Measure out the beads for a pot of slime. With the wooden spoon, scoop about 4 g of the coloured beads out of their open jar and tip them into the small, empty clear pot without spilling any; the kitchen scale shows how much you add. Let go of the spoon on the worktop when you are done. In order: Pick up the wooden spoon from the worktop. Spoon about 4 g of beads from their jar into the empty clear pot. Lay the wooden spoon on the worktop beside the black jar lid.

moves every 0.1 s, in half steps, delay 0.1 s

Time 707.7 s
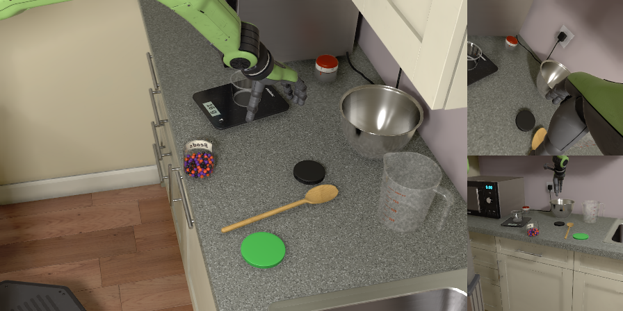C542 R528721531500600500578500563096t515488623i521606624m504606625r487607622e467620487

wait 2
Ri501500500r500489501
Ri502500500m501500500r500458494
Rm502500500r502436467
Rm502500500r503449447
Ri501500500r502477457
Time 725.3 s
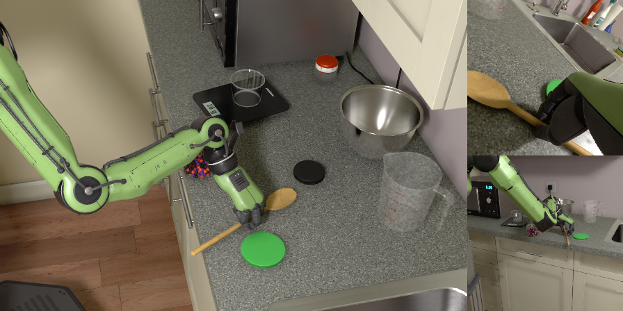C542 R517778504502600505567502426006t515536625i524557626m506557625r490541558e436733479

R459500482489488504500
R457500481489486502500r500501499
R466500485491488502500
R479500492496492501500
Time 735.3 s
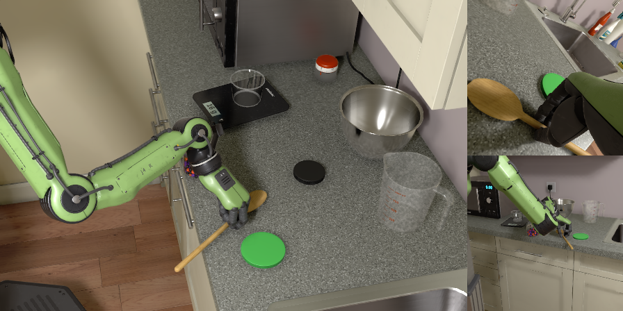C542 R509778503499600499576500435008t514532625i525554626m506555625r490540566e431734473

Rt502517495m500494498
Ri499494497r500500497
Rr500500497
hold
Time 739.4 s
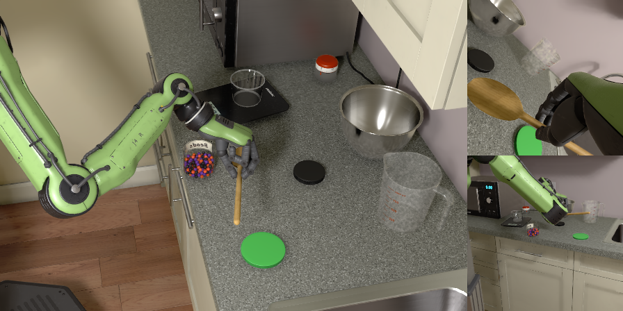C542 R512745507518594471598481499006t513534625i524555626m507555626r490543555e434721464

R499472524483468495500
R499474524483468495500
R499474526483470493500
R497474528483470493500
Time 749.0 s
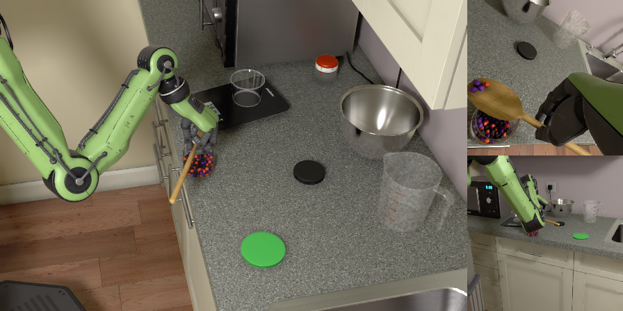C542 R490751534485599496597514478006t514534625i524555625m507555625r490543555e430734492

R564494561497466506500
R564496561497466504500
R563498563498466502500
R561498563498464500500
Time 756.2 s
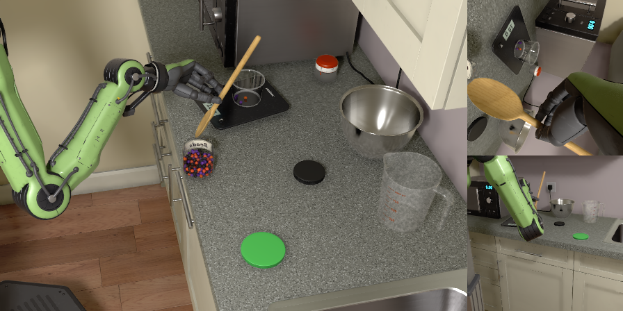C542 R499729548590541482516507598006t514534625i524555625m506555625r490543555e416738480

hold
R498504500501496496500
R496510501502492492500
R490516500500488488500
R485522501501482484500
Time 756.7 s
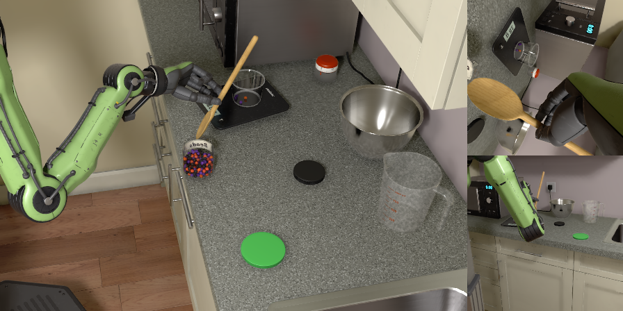C542 R498730549592537486513505599006t514534625i524555625m506555625r490543555e414737478

R483532503502478480500
R481540504502476478500
R481542502502478480500
R484540499501482482500
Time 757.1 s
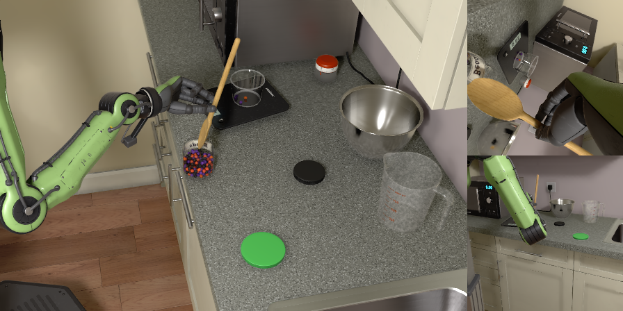C542 R495737550597523502497504600006t514534625i524555625m506555625r490543555e407736469

R490538498503486484500
R494534499504492491500
R496532497t500514495i499494498
R498532498502502502500
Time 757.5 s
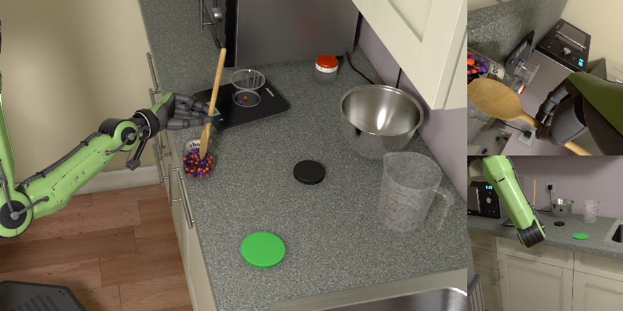C542 R493745550598514511489502599006t514534625i524555625m506555625r490543555e401735466

R500528498500504508500
R500522500500508512500
R502516500496512520500
R506510499495516526500
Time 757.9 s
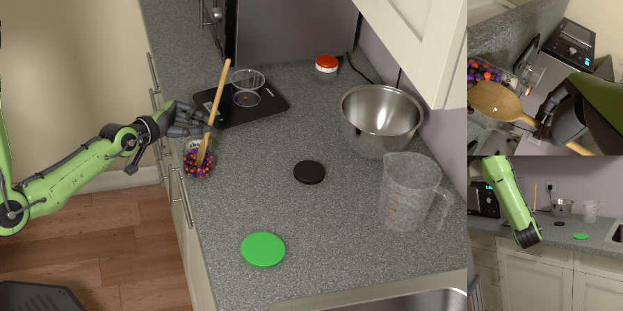C542 R493751549598521507493502600006t513534625i524555625m506556626r490543555e399737468

R512504500495520527500
R516496501495522527500
R516490499497522528500
R516488499501524529500
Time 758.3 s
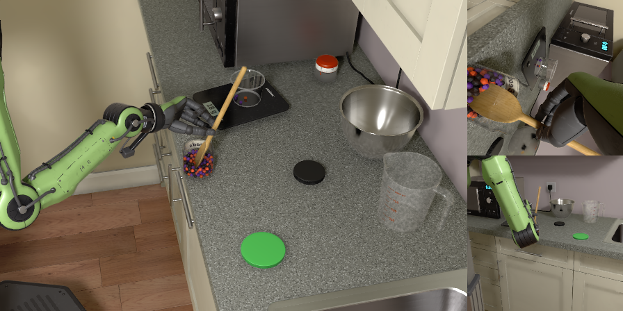C542 R496752549591540491507506600006t513534624i524555625m506556625r490543555e402739475

R519488496501526527500
R520488494501526527500
R518488491503526525500
R516488491504526523500
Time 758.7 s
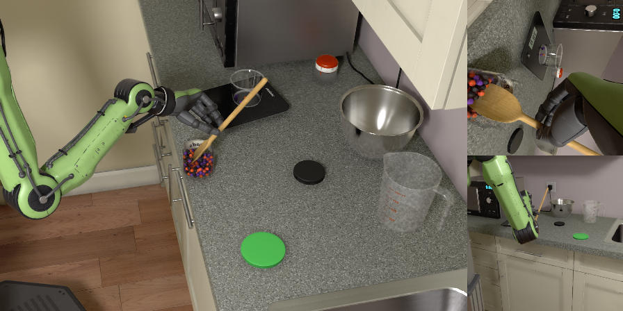C542 R499750547577558475525508597006t513534624i524555625m506556625r490543555e410740483

R517490487504528523500
R517494485506528522500
R518496483506530520500t502514496
R516496481506530520500
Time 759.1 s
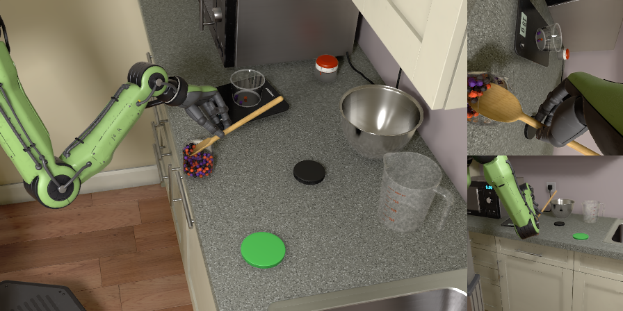C542 R502749544560571463543510590006t513534624i524555625m506556625r490543555e419739489

R514494478507530518500
R511494476508532514500
R509494473508532514500
R507496473508532512500
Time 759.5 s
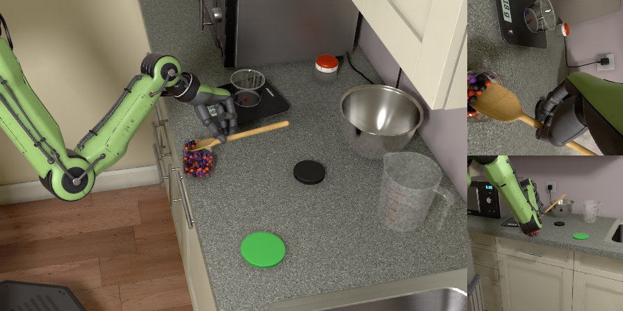C542 R504749538540580455562512577006t513534625i524555625m506556625r490543555e426736492

R503496472508534510500
R500498469508534510500
R496498471509534508500
R491500474509534508500
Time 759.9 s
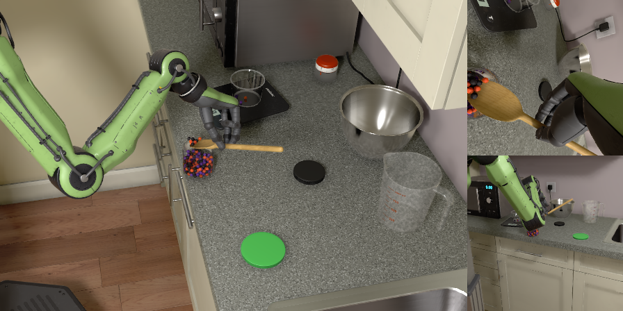C542 R504748532522586453579513560006t513534625i524555625m506556625r490543555e431734491

R488500475509534506500
R484502477509534506500
R482504478509534506500
R479506480509534504500
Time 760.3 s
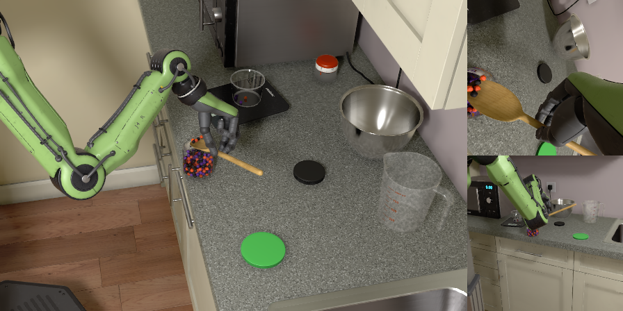C542 R501749527505590456591513539006t513534625i524555625m506556625r490543555e432732488

R477506483512534502500
R476506487512534502500
R474506489512534502500
R473506491512534500500
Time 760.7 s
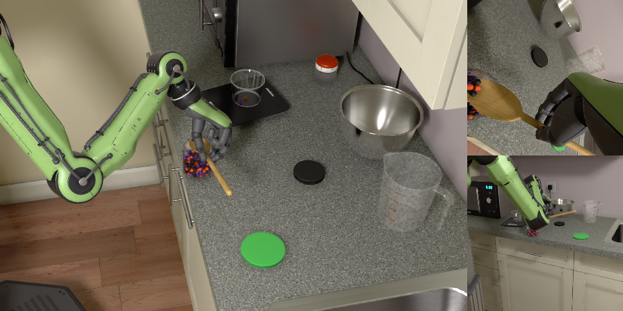C542 R495751524493593465598513515006t513534625i524555625m506556625r490543555e432732486

R473504493513532498500
R473504495515532497500
R472506497515532495500
R476506499517532495500
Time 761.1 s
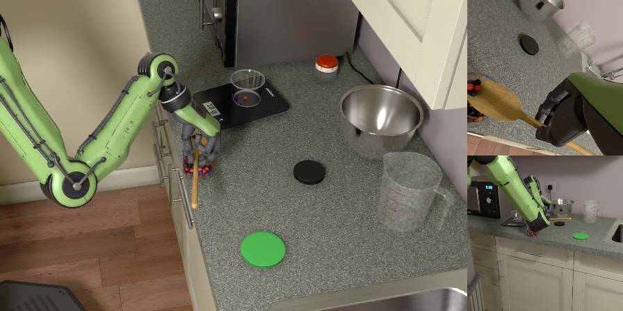C542 R489752523487597478599511491006t513534625i524555625m506556625r490543555e429733483

R477508504517530495500
R477510506517530495500
R478510506515526497500
R482508507513520498500
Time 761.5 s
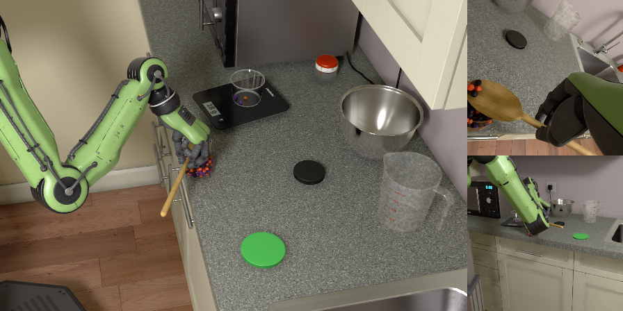C542 R484754524488599494595510470006t513534625i524555625m506556625r490543555e425734481

R487506506511514498500
R491504504507510497500
R496502501504506499500
hold
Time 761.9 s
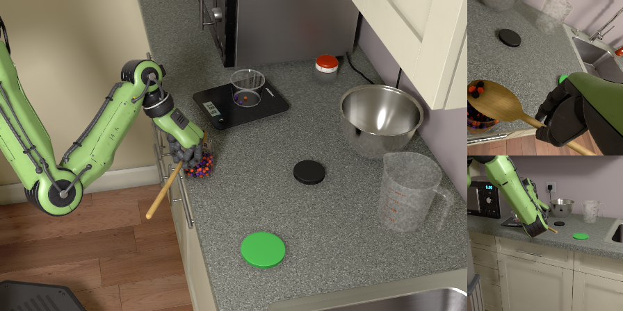C542 R481755525489599502592511461006t513534625i524555625m506556625r490543555e422735480

hold
hold
hold
hold
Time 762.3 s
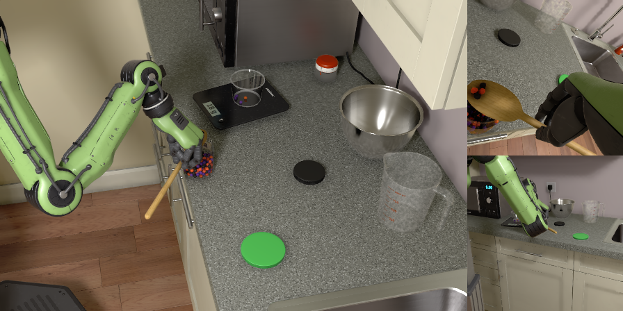C542 R481755525489599502591511461006t513534625i524555625m506556625r490543555e422735480

hold
R502494500498496500500
R506490499496492499500
R512484500494488499500
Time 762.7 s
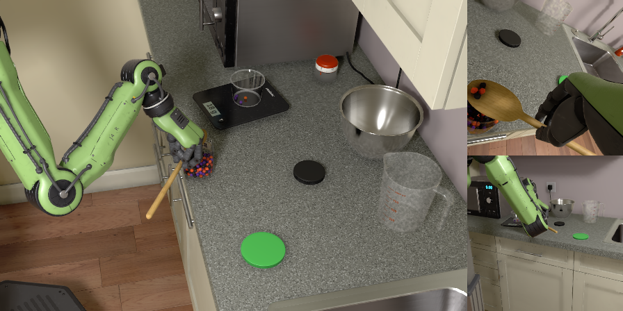C542 R482755525490599501592510462006t513534625i524555625m506556625r490543555e422735480

R517482507494484499500
R531484528496480501500
R546488548497476504500
R558490560499472504500
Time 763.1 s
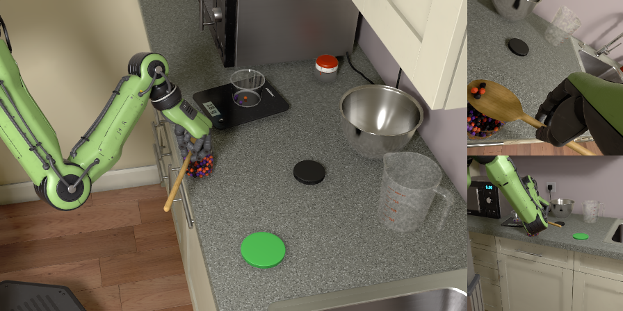C542 R487751529489599496596509475006t513534625i524555625m506556625r490543555e426734483

R563492563497468504500t503514496i499494497
R565494564497466504500
R565496565498466502500
R565496565496464501500
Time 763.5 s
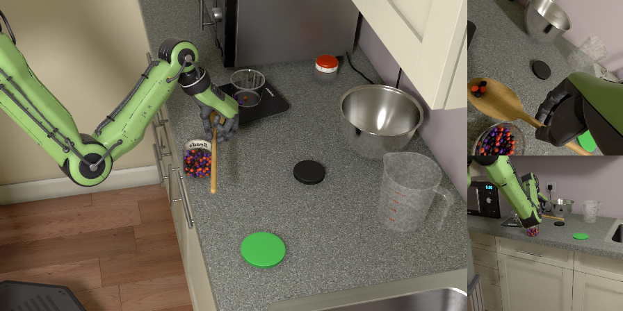C542 R501750542487599491599512498006t514534625i524555625m506555625r490543555e434733499

R562496567496464499500
R562498569496466497500
R560498571496466497500
R557496572496466499500
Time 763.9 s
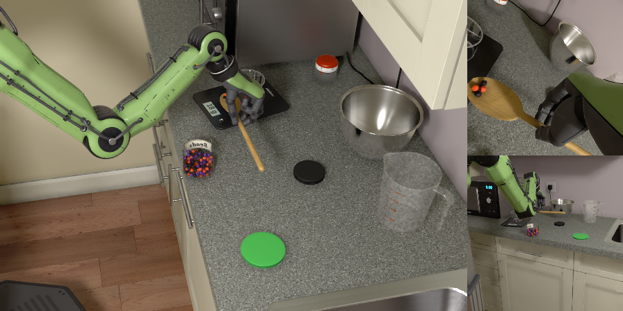C542 R515749557490598485596513525006t514534625i524555625m506555625r490543555e442727514

R553498573496468499500
R550498577498468498500
R548498579499468496500
R546498578499468494500
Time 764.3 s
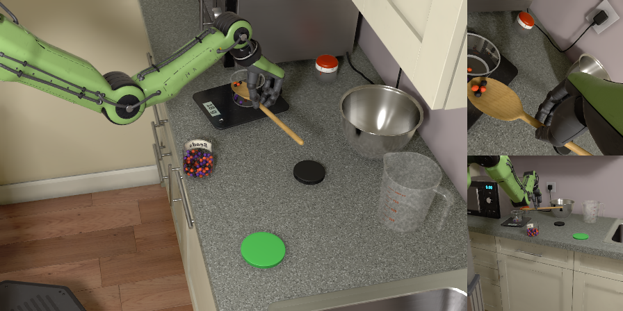C542 R527749573495598480587514547006t514534625i524555625m506555625r490543555e449716529

R538498577500470492500
R529498571502474488500
R523500561503476484500
R516500546503480486500
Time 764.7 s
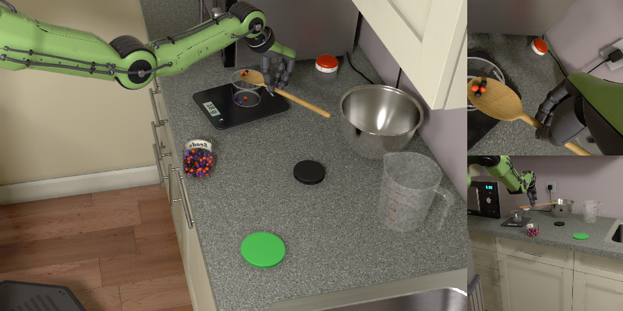C542 R535748589506598480575509565006t514534625i524555625m506555625r490543555e454702540

R512498535502486488500
R508498524502490490500
R505500517502494492500
hold
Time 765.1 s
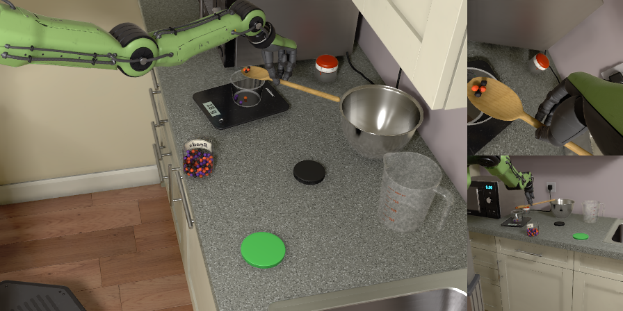C542 R538748596516597482569502573006t514534625i524555625m506555625r490543555e455697545

hold
R500500500500500500500
hold
hold
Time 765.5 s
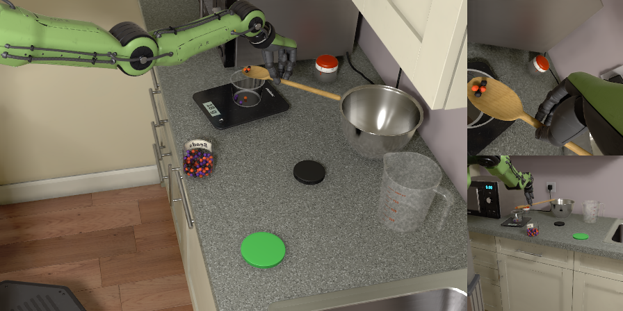C542 R538748597517597483568501573006t514534625i524555625m506555625r490543555e455697545

R499502504498496498500
R501504506497492495500
R502506511493486493500
R503506515492480488500
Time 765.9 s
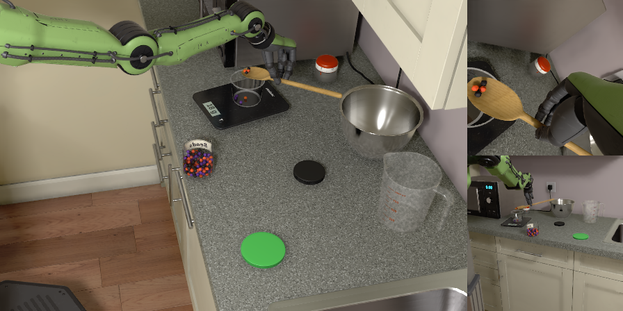C542 R539749597520596482565501576006t514534625i524555625m506555625r490543555e455696545

R502502519492478486500
R502500521493478484500
R502496523491476482500
R500496522491476484500
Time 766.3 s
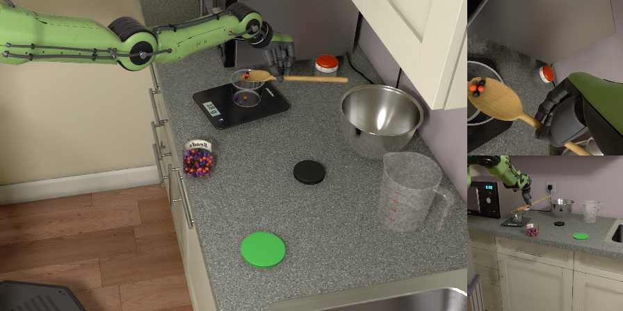C542 R540749602534592480551500586006t514534625i524555625m506555625r490543555e454695547

R498494522491478484500
R496494520491478482500
R492496519492478480500
R490496518494478480500
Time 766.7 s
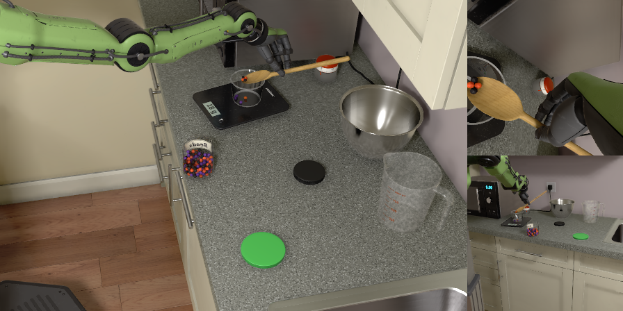C542 R540748606549585481536500593006t514534625i524555625m506555625r490543555e452697549

R488496518494480480500t501514496i498494498m500492497
R486494518492480480500
R484494517492480480500
R484494517492480478500
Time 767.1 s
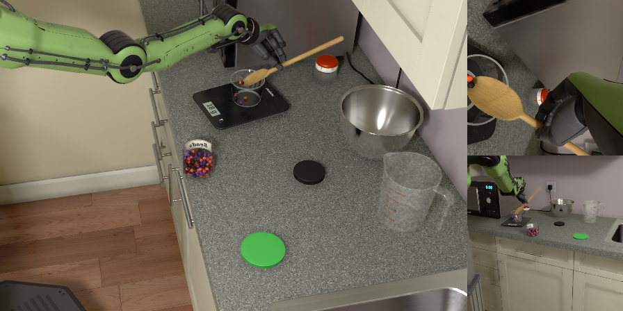C542 R538747610564575485521502598006t514534625i524555625m507555626r490543555e448704548

R485494513494482480500
R486494511493486482500
R488496508494490487500
R493496505498494491500
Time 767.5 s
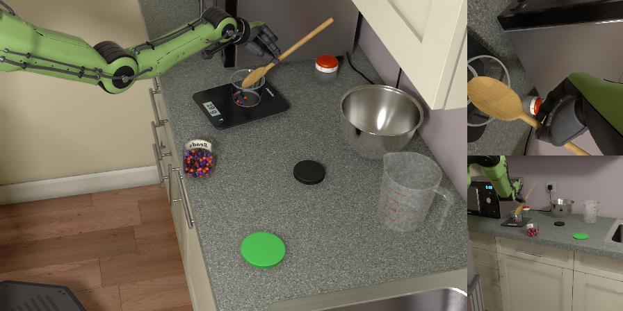C542 R535745613576565490509505600006t514534625i524554625m507555626r490543555e443710548

R495498503499496496500
hold
hold
hold
R506486499500502502500
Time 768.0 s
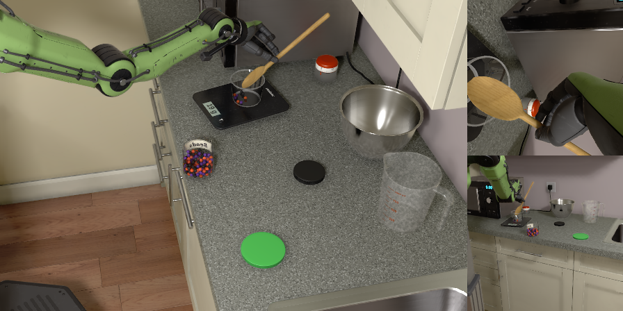C542 R535745614578562492506506600006t514534625i524554625m507555626r490543555e442712547

R511472498501504506500
R515456497502508509500
R516448491502510511500
R506438479504508503500
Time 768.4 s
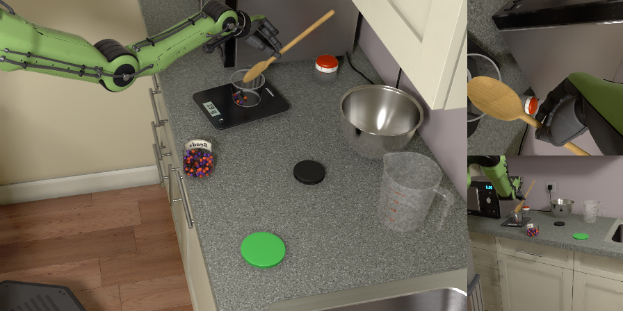C542 R536739614575565490509505599006t514534625i524554625m507555626r490543555e444709548

R489440463505504493500
R475452448504502489500
R469462439503502486500
R463474428501502484500
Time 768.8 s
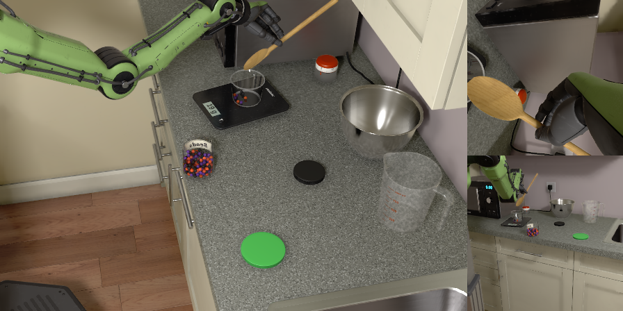C542 R535727606576564489513502599006t514534625i524554625m507555626r490543555e443714544

R457482418501504484500
R452486413501504486500i499495498m499492496
R450490413499504485500
R448494412497502485500
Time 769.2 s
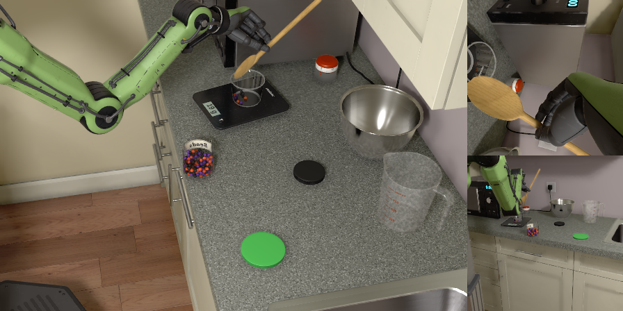C542 R525722590583555488515499599006t514534625i524554625m507555626r490543555e435728531

R448496412497502485500
R448500412497502485500
R448504412496502487500
R447514414496500489500
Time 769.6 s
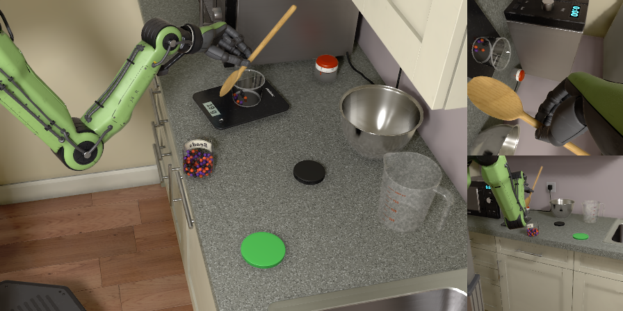C542 R514721571588545486517499599006t514534625i524554625m507555626r490543555e426737512

R448522419494498491500
R456528430493496493500
R468530447495496495500
R478526465496496499500
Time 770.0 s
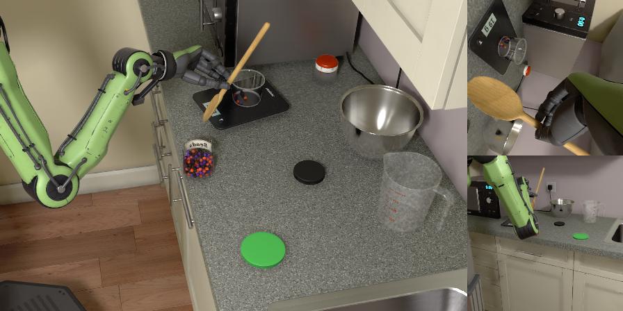C542 R502725554591538486515501599006t514534625i524554625m507555626r490543555e417739487

R488518479496498499500
R493510493
hold
R500500500
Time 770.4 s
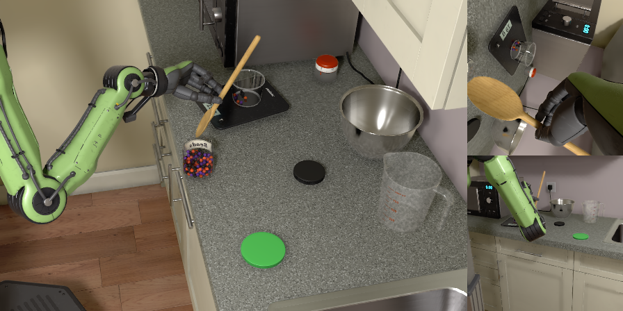C542 R499729548592537487513503599006t514534625i524554625m507555626r490543555e415737476

R502500500500500500500
R500500500t501515495i499496499
hold
R496504501500496498500
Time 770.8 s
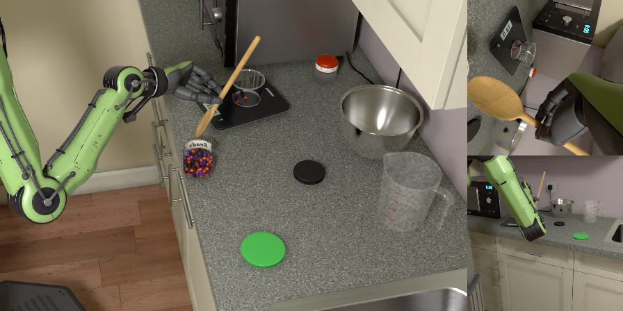C542 R499729548592537487513503599006t514534625i524555625m507555626r490543555e415737476

R494510501500492492500
R489516502498486487500
R485526503499480484500
R481536504500476480500
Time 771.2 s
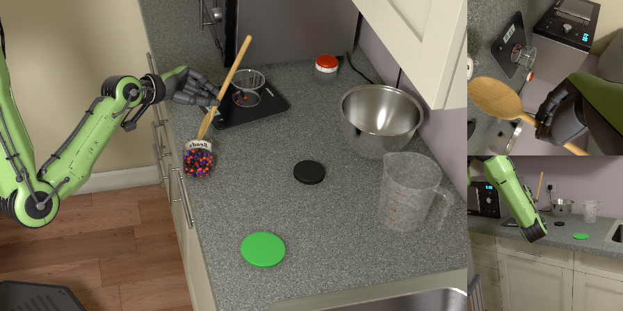C542 R497731549595530494505503600006t514534625i524555625m507555626r490543555e412736473

R479542502500476478500
R482542501502480478500
R486540499504484480500
R492538498503490486500
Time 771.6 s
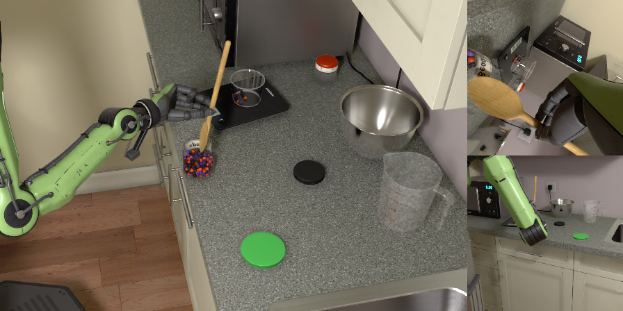C542 R494740550598514510489503599006t514534625i524555625m507555626r490543555e404735466

R496534497503496493500
R498532500502500498500
R498532500501504504500
R500528498500506512500
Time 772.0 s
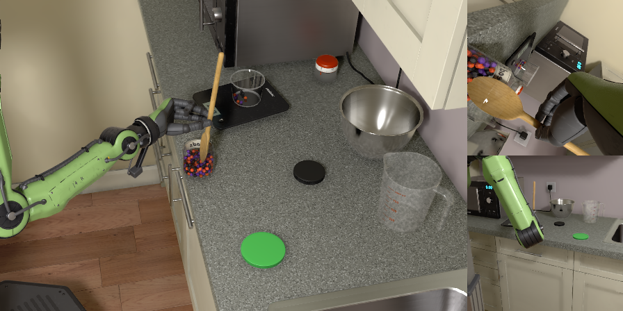C542 R493747550599510513487502599006t514534625i524555625m507555626r490543555e399736466

R502522498497510518500
R506514499493514523500
R508506502495518527500
R512498502494520529500
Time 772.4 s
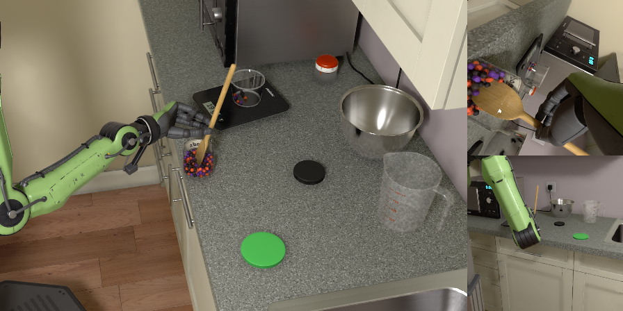C542 R494752549597524504495503600006t514534625i524555625m507555626r490543555e399738470

R518490501494522529500
R520488500496524530500
R521486498498526530500
R522486494501526529500
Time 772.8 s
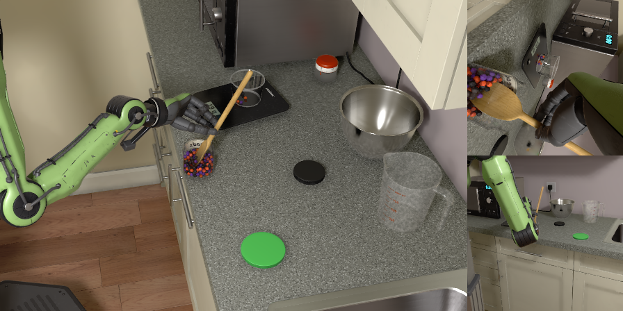C542 R497751549588545486512507599006t514534625i524555625m507555626r490543555e404740478

R522484492501526527500
R520488490501526525500
R520492490503528525500
R521494486506530523500
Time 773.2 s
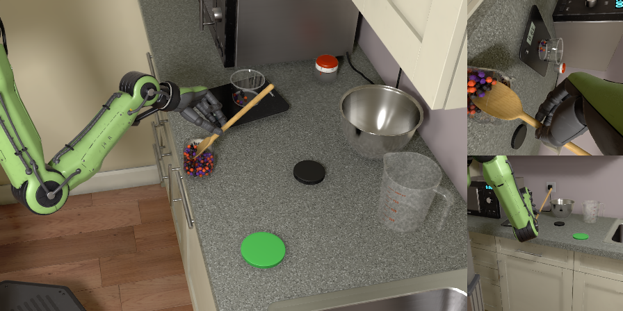C542 R501749546573562471530510595006t514534625i524555625m507555626r490543555e414740486

R520494483506530522500
R518494479506530520500
R517494477506532520500
R515496474507532518500
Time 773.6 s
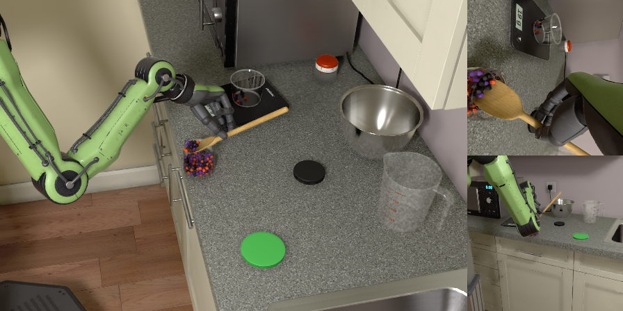C542 R505749542554574459549512586006t514534625i524555625m507555626r490543555e423738491

R513496474507532516500
R508496471508534514500
R502498470508534512500
R498498469508534510500
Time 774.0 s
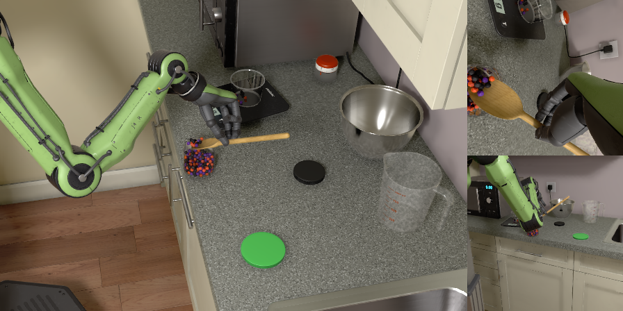C542 R506748536533582452568514572006t514534625i524555625m507555626r490543555e429735493

R496500469509534508500
R491502472511536508500
R487504473511536508500
R484504477509534506500
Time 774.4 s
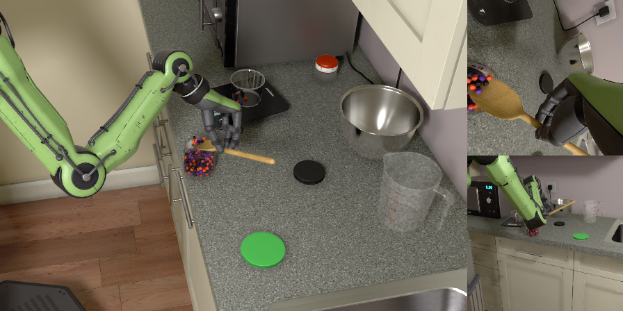C542 R504749529514587453584515552006t514534625i524555625m507555626r490543555e432733490

R482506478509534506500
R479506480511536504500
R477504483511536504500
R474504487512534502500
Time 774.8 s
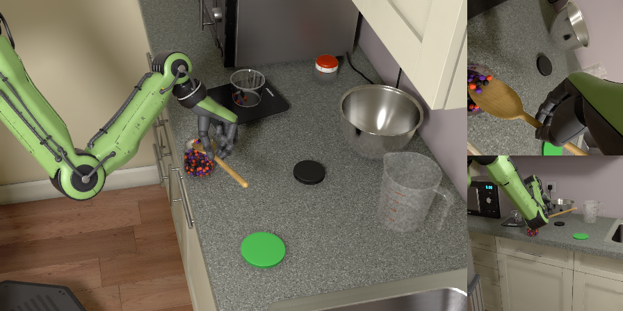C542 R499751525499591458595515529006t514534625i524555625m507555626r490543555e432732488

R472504488512534500500
R472504488512534500500
R471504490513534498500
R473506495515534497500
